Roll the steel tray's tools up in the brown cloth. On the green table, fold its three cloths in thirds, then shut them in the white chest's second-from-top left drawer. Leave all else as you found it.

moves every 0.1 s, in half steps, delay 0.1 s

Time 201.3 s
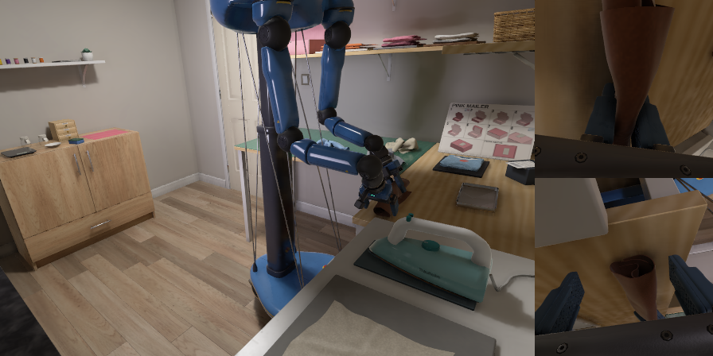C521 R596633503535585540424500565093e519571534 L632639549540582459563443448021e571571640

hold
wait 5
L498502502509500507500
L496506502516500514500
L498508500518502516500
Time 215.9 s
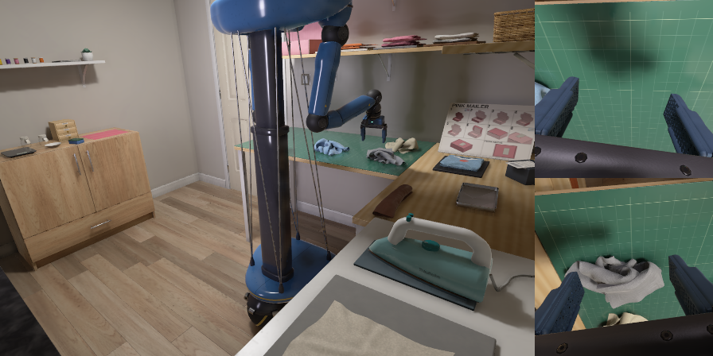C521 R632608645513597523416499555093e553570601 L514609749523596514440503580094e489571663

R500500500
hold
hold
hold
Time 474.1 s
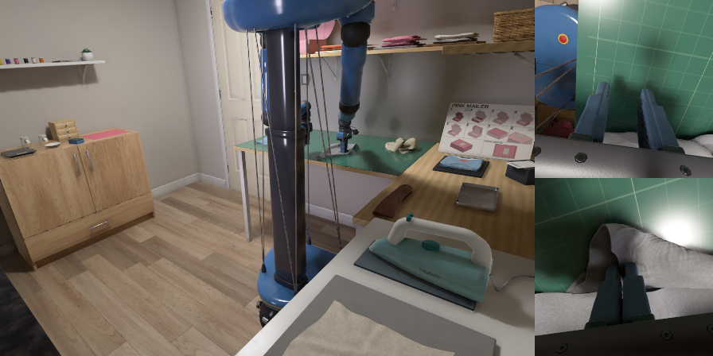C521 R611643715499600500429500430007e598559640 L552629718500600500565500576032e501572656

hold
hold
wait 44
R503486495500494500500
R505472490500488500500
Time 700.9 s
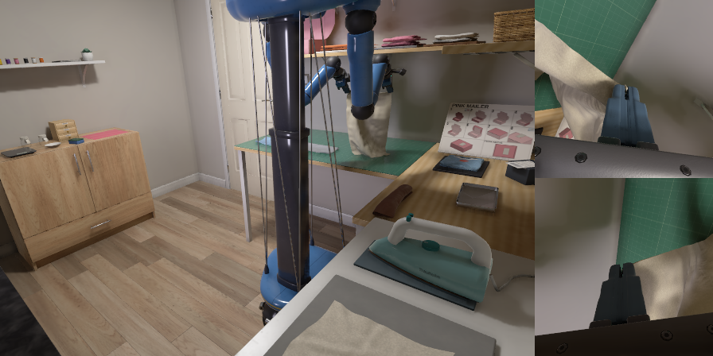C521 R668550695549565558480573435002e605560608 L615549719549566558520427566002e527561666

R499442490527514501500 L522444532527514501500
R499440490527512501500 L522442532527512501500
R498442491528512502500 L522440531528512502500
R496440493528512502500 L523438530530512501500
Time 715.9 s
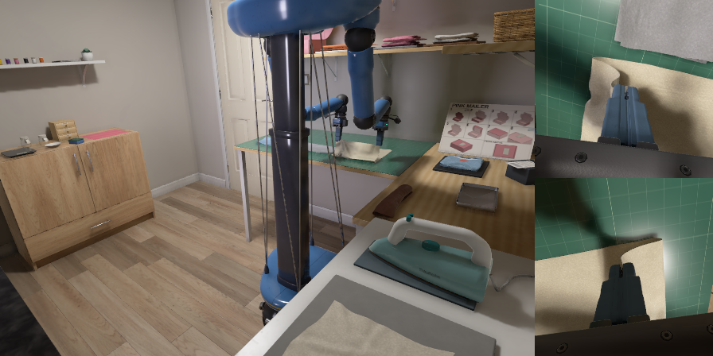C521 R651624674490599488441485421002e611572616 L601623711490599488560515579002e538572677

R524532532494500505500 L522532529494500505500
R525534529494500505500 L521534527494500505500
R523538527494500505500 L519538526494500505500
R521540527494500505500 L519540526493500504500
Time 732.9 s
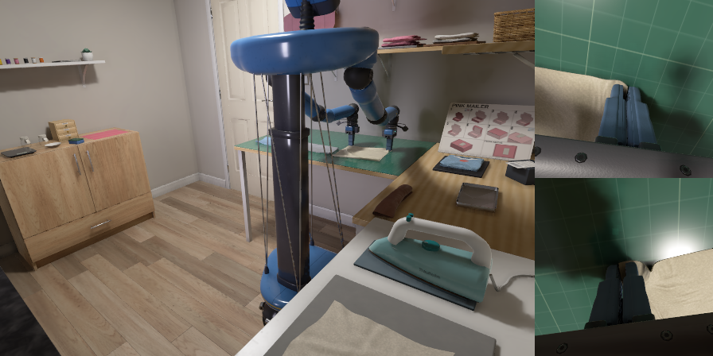C521 R680643715498600498439497421007e636577651 L631643752499600498561502579005e568579704

R499488498505500496495 L496492498503500497500
R497484497507500496500 L496488495506500495500
R497482497507500496500 L499486496508500494500
R498484494506500495500 L498484494507500496500
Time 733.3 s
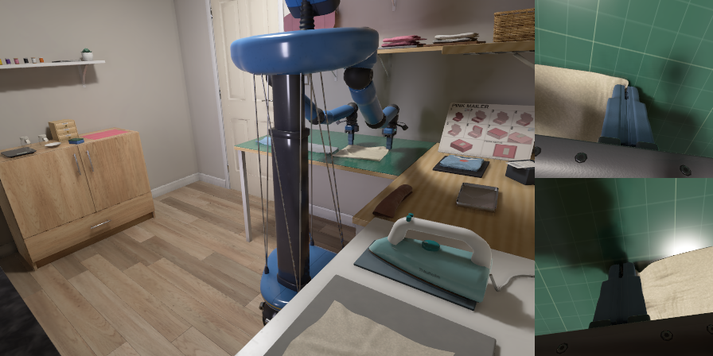C521 R680641715501600502439502420002e634580649 L630640751501600502561498579002e566582703

R497490497
R499496498 L499496498502500499500
hold
hold
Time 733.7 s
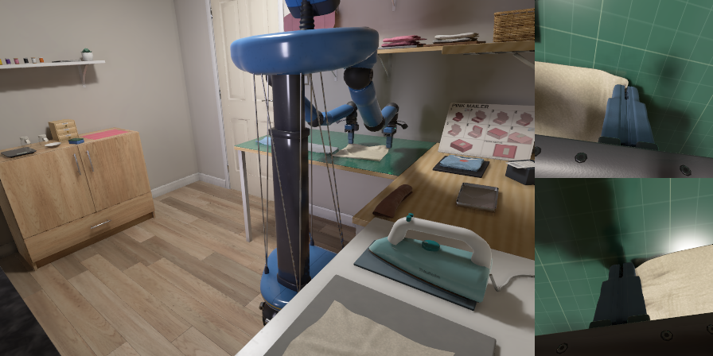C521 R680639714503600504439505421002e632584647 L630638751503600504561495579002e565585700

hold
L500500500
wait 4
R499498498 L499498498
hold
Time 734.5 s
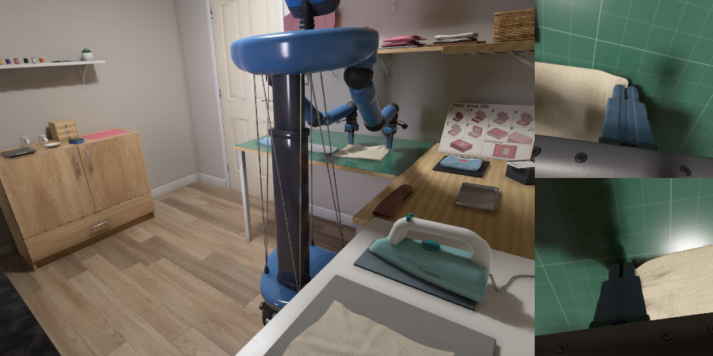C521 R680639714503600504439505421002e632584646 L630639751503600504561495579002e565585700

L499498498
hold
hold
R492476491508500494500 L494478490506500495500
R486454480515500490500 L487454479514500488500
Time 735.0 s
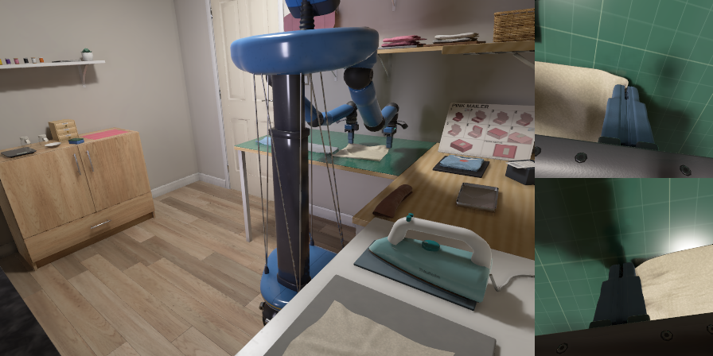C521 R680639714503600504439505421002e632584646 L630638751503600504561495579002e565585700

R479446473517500489500 L481446472517500489500
R480448470515502487500 L478448471517500489500
R478456468514500488500 L478456468515500490500
R476464468513500491500 L477464467512500490500
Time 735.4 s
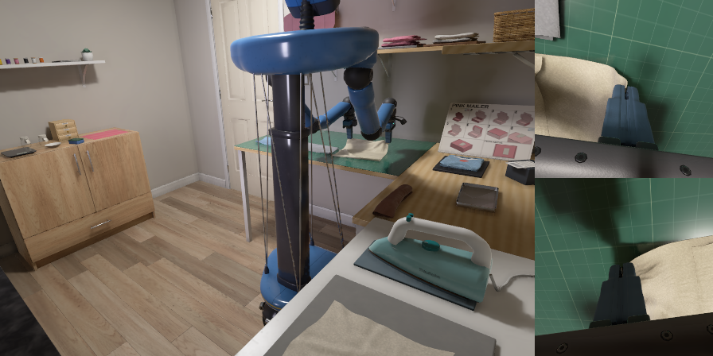C521 R676628709512598515440519422002e626594637 L627628746512598516560480578002e557594693

R473468465512500492500 L476468465511500491500
R473470462511500491500 L473470462512500492500
R472472461512500490500 L473472462513500491500
R472478461511500491500 L472476461511500491500
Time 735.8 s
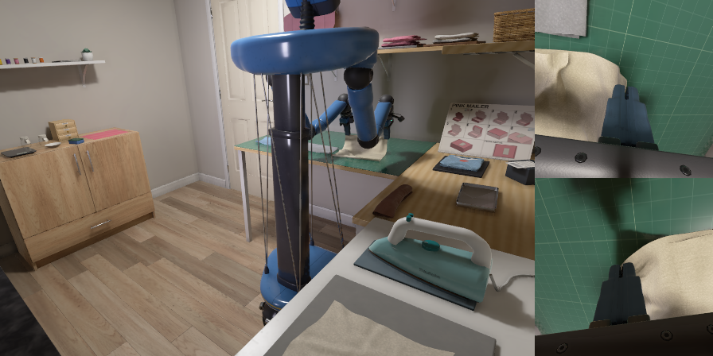C521 R670620702519595525442531425002e619601628 L621620738519595525558469575002e550601685

R472486461508500494500 L473486460506500495500
R470494462 L472496461503500497500
R470500462502500499500 L473500460503500497500
R471504459502500499500 L471504459
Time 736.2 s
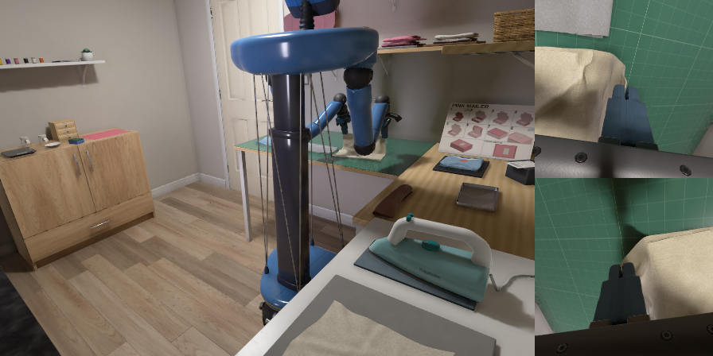C521 R664617693524592531444539427002e613607619 L615617729523592530556462573002e543606678

R471506459502500499500 L471506459503500500500
R470510462502500499500 L472508461
R472516464 L474516464
R476522465498500501500 L476524465
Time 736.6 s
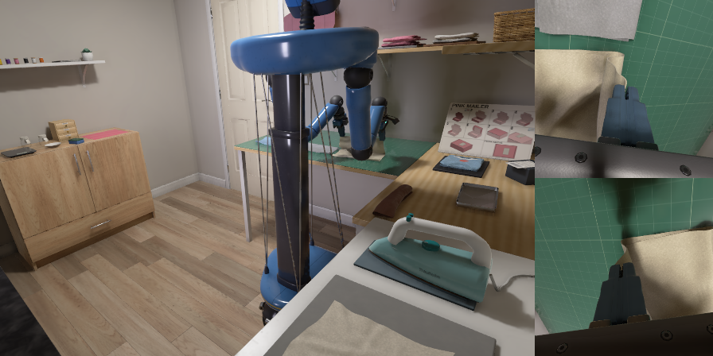C521 R657618684525592532444540427002e607610611 L609618720524592532556460573002e535609672

R477526467 L477528467497500500500
R476530468497500503500 L478528469496500501500
R476530468 L478528468497500503500
R477530470497500503500 L478530468
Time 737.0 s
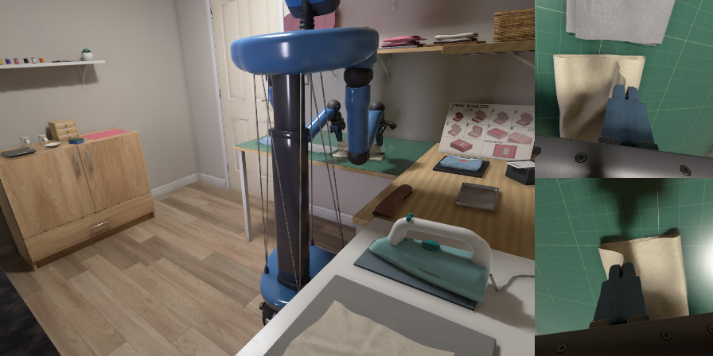C521 R651625676523592530444538427002e599613600 L603624712523592530556462573002e526612667

R480532470 L480532470497500503500
R481532472497500503500 L479532473
R479532473497500503500 L481534474497500503500
R482530476497500503500 L482532476495500504500
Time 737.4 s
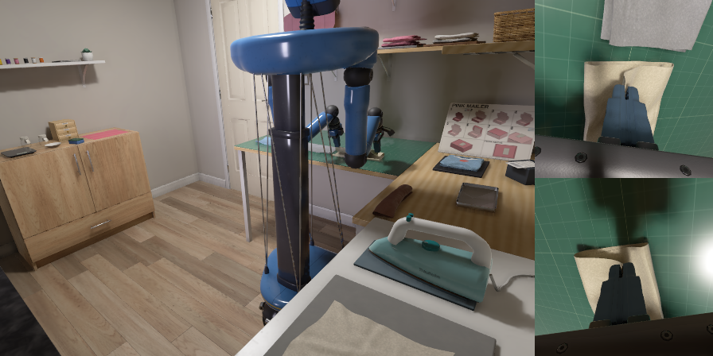C521 R646632669522593528443536426002e594613592 L598632705522593529557464574002e518613663

R490518485 L489518483
R496506495
hold
L501500502
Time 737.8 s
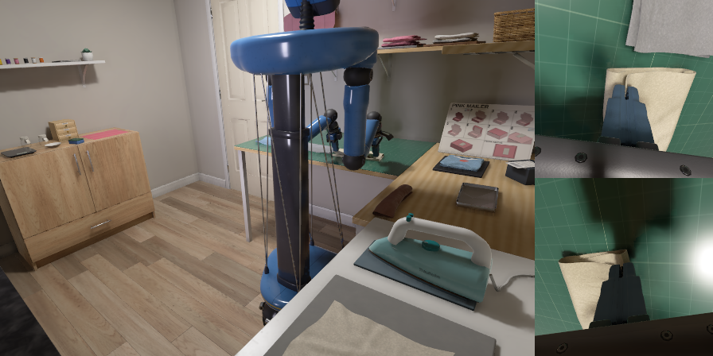C521 R644635667521594527443535426002e593613589 L596635703520594527557466575002e516613663

hold
hold
R506504498498500501500 L499504498
R512508495 L499508498498498501500
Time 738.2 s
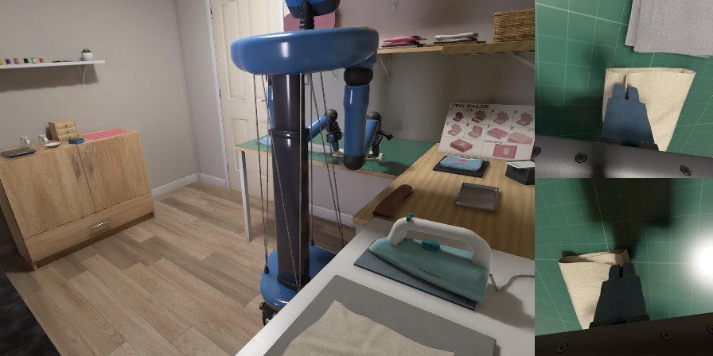C521 R644635667521594527443534426002e593613589 L597635703520594527557466575002e516613663

R513510497498498501500 L499510498
R513510497497498503500 L497510500497498503500
R515508495497498503500 L497510500
R512506495 L500508500498500501500
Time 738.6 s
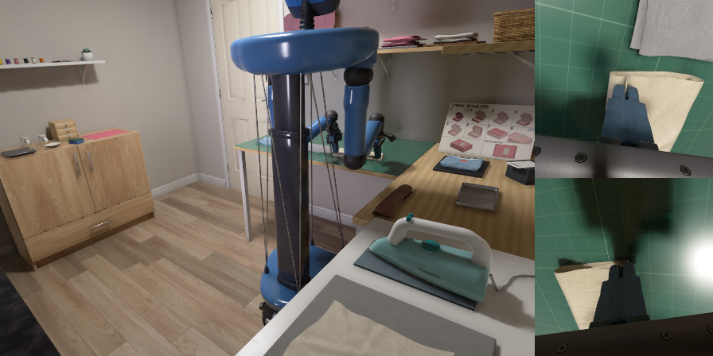C521 R647638666519595526443532424002e594613591 L596637703518595526557468576002e516613663

R507504496 L497504500498500501500
R503502497499500498500
hold
hold
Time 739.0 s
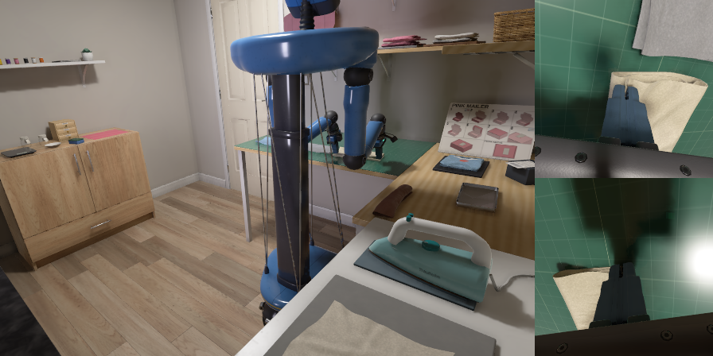C521 R648639665518595525444531424002e594613591 L596638702519595525557469576002e516613663

R504502505497500500500 L501504504498498501500
R505504509496500501511 L504506507497498503511
R504504507
hold
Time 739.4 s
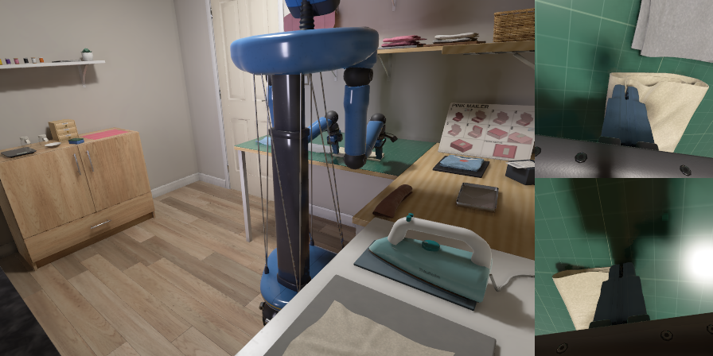C521 R649639667517596524443530423002e595613593 L597639703518596523557471577002e517613663

L498500501501500502500
R499498498
L500498500
R500500500500500500513 L500498500500500500513
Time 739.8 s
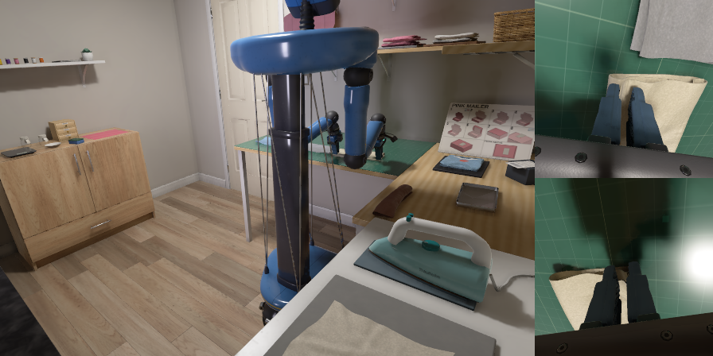C521 R649639667518596524443530423013e595613593 L597639703517596524557471577013e517613663

hold
hold
hold
R497498497 L499500498
R490498488 L491498489502500499500
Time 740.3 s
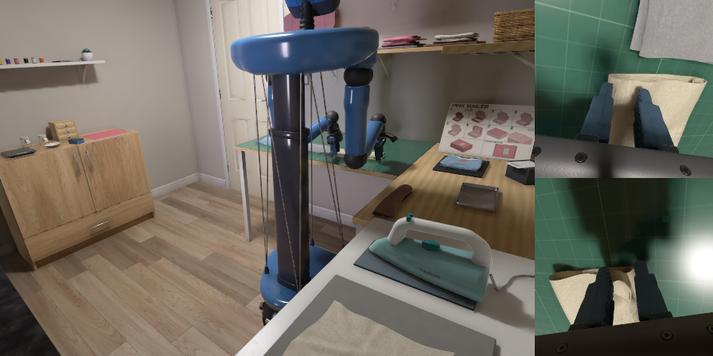C521 R649639667518596524443530423026e595613593 L597639703517596524557471577026e518613663

R483498477 L483496477
R481492474502500499500 L479492473502500499500
R481484474504502499500 L481486474503500497500
R486470480509502495500 L484472482508502494500
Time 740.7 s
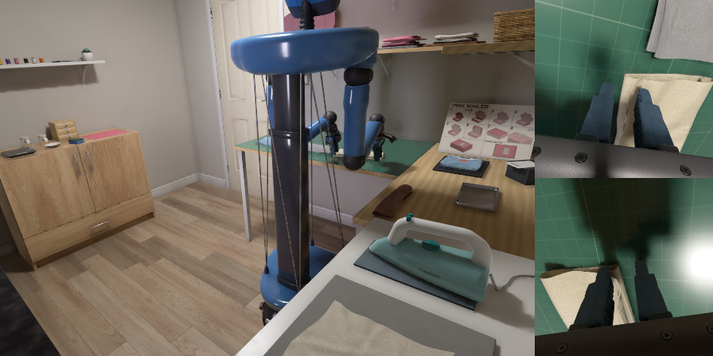C521 R646638662518595525443531423026e592613589 L593638699518595525557469577026e513613662

R494458487512504490509 L489458491512504492510
R508452494515506487500 L494452502515506490500
R517452499515506487519 L498452513517506486519
R524452500517506486500 L501452520517506486500
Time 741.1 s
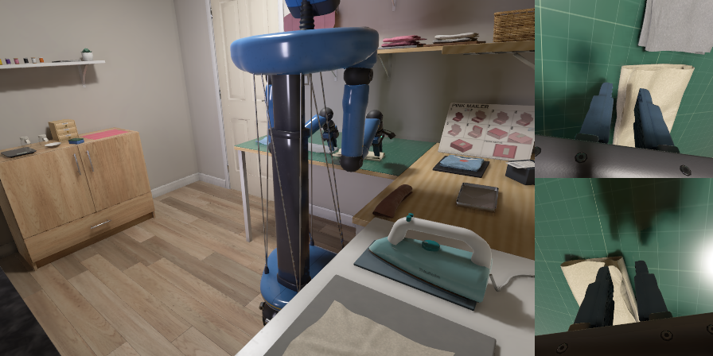C521 R646627660528590534444544430040e588613583 L591627698528590535556456570041e507613660

R524456500517506486500 L503456521517506489500
R516474500509504492500 L502474514511504491500
R506492500503502497500
hold
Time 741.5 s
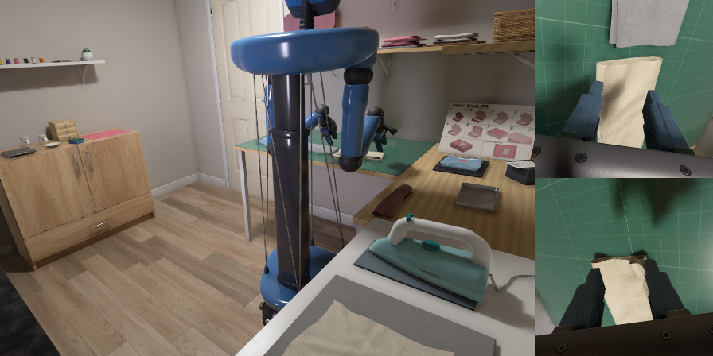C521 R649621660534585540445553435045e587612582 L591621701534585540555447565045e505613659

L500500500
hold
B494503495
B485507487
B474513478
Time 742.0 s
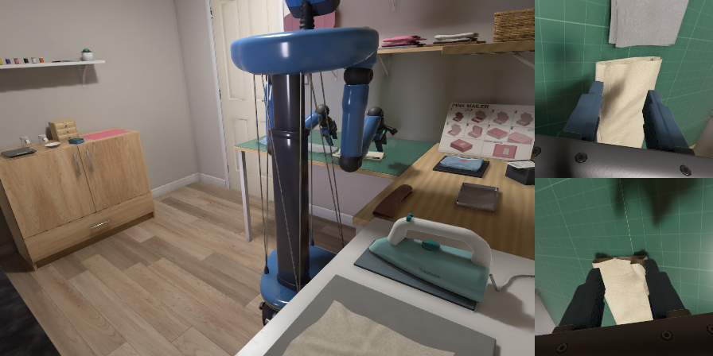C521 R649622659535585540444553436045e586612581 L592621701534585540555447564045e505613659

B465518471
B457522464
B452525459
B450527457
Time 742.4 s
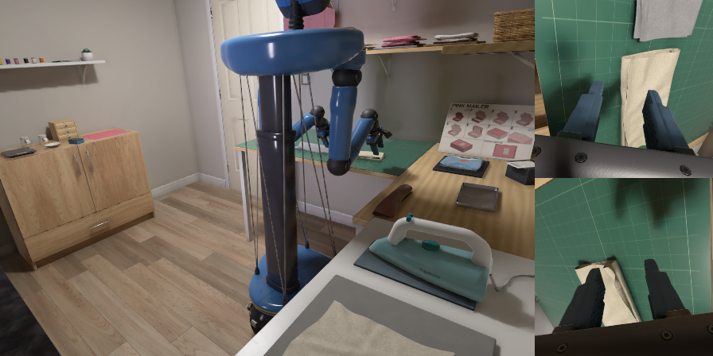C521 R638622643538585537439553441045e568612572 L584621690538585537561447559045e494613656

B449527456
B452525458
B456523461
B462520467
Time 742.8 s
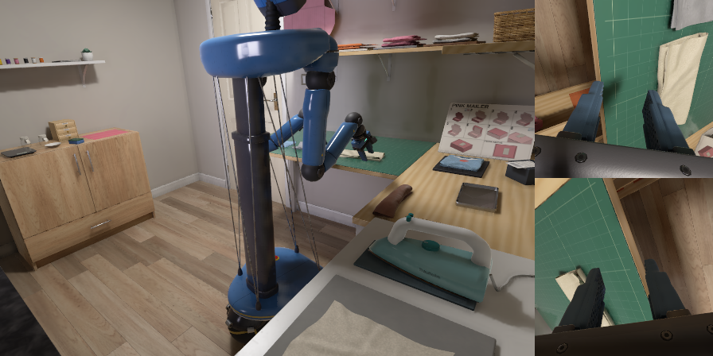C521 R615621619543585531431553450045e533612557 L568621673543585531569447550045e473613653

B470515474
B479510482
B490505490
B497501495
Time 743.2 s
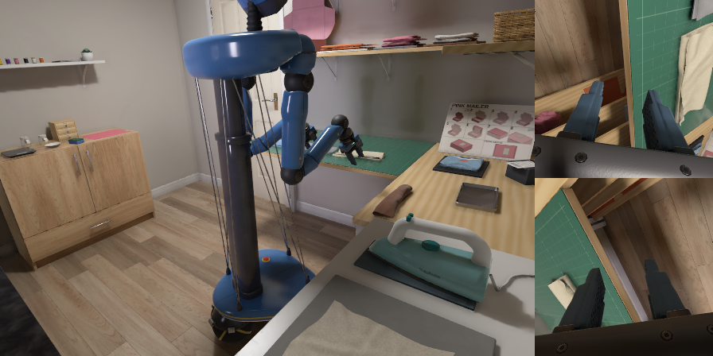C521 R602621608546585528428553456045e519612554 L560621666545585528572447545045e465613652

B498497493
B495495485
B492493475
B489491467
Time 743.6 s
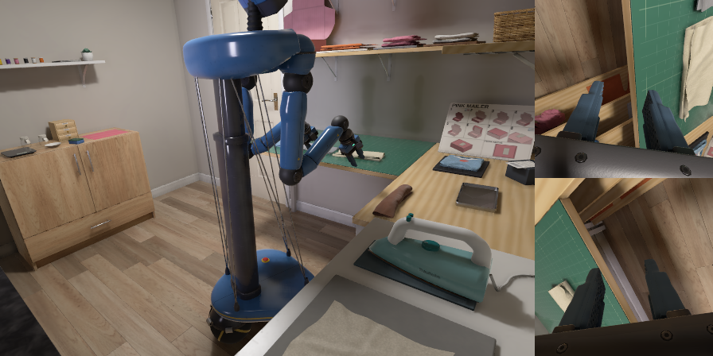C521 R603622605546585526427553457045e518612551 L562622663546585526573447543045e467613651

B486489461
B484487454
B483486447
B482484442
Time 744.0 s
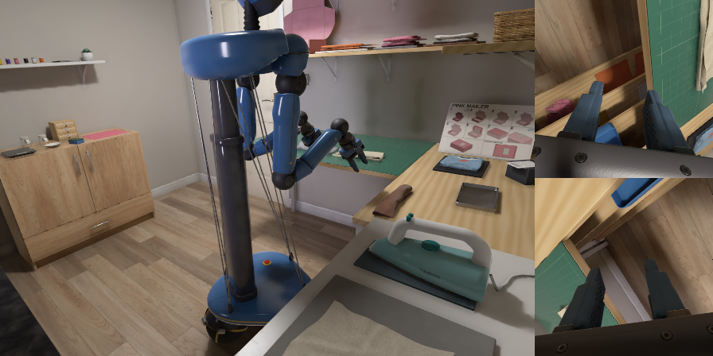C521 R600621579549585520421553468045e507612537 L567621643549585520578447532045e472613644

B480483437
B478481431
B476481427
B475480424
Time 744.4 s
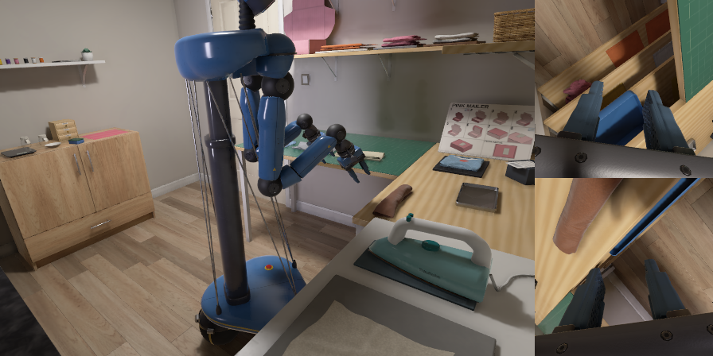C521 R592622550552585511417553482045e495612526 L571621618552585511583447518045e477613637

B474479422
B474479420
B473478418
B473478418
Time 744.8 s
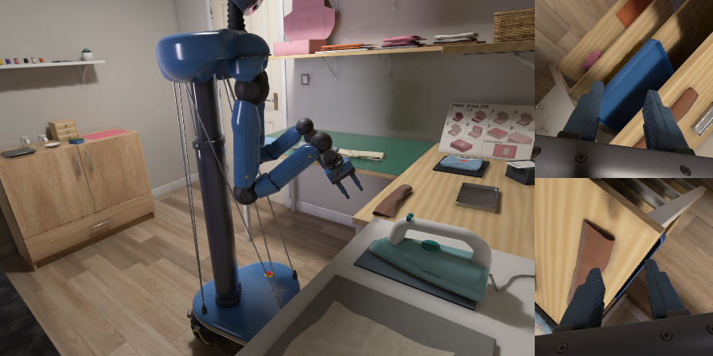C521 R572622512553585498415553502045e472612512 L568621583553585499585447498045e481613623

B474479420
B474479421
B475479423
B476480426
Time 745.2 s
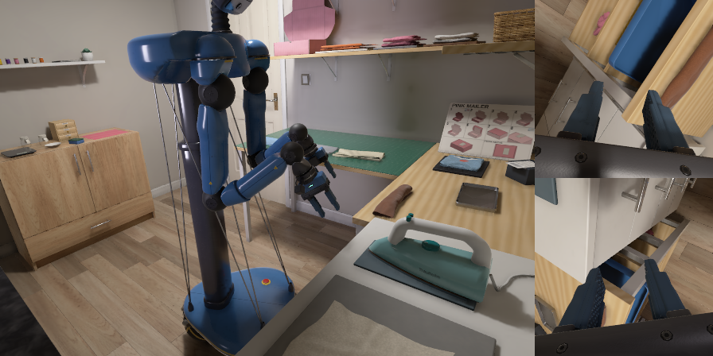C521 R539622475550585484419553526045e440612502 L555621544550585484581447474045e482613605

B477482430
B479483435
B481484440
B483485445
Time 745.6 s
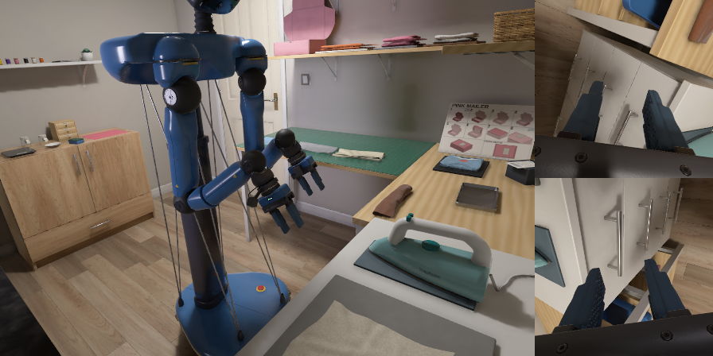C521 R508621454546585474426553542045e417612501 L537621519546585474574447458045e480613594

B484486451
R500500500 B487488458
B489490465
B492493473
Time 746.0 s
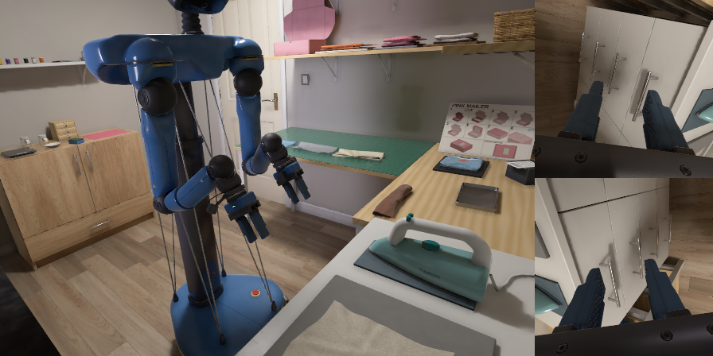C521 R486622444542585468433553551045e405612503 L524621505542585468568447449045e478613588

B494495481
B496497489
hold
hold
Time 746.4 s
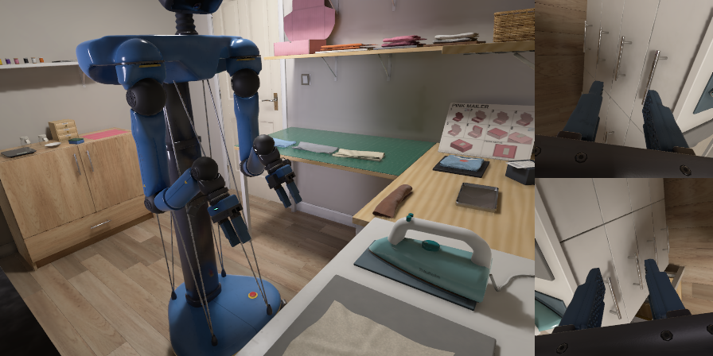C521 R476621441540585465436553556045e398612504 L517621499540585465564447445045e476613585

hold
hold
hold
hold
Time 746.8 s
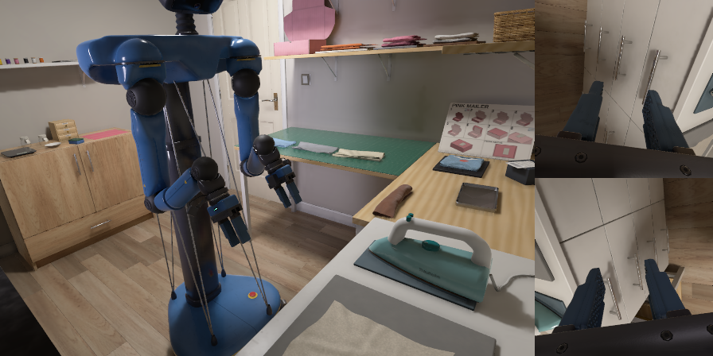C521 R476622441540585465436553556045e398612504 L518621499540585465564447445045e476613585

R500500500 L500500500
R500510500e500510500 L500510500e500510500
R500522500e500524500 L500524500e500524500
R500536500e500536500 L500536500e500536500
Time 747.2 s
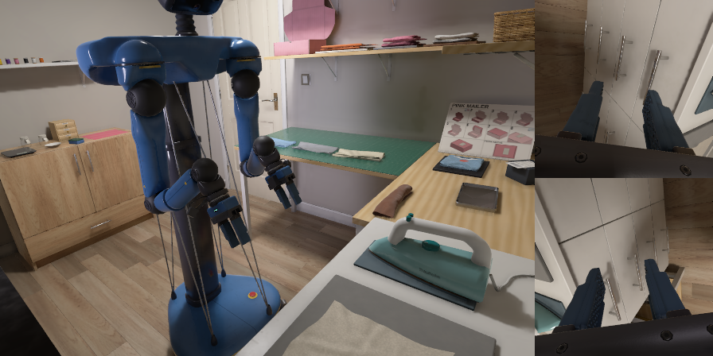C521 R476623441540585465436553556045e398613504 L518623499540585465564447445045e476614585

R500546500e497540503 L500544500e500540503
R500552500e494540505 L500552500e498540507
R500546500e497540503 L500546500e498540504
R500540500e500540500 L500538500e500540500
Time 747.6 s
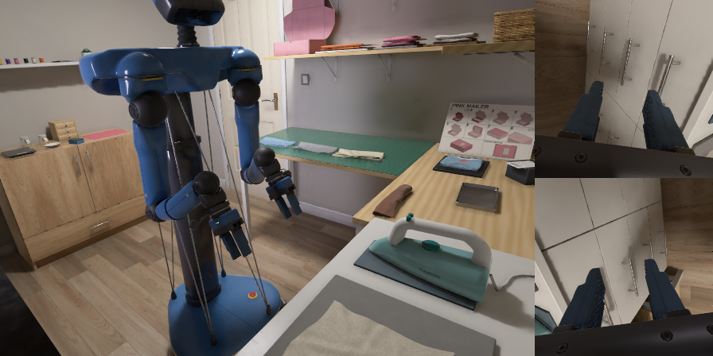C521 R476634441540585465436553556045e398621505 L518634499540585465564447445045e476622586

R500538500e500540500 L500536500e500540500
R500538500e500540500 L500538500e500540500
R498536501e500540500 L500538500e500540500
R498538501e500540500 L500538500e500540500
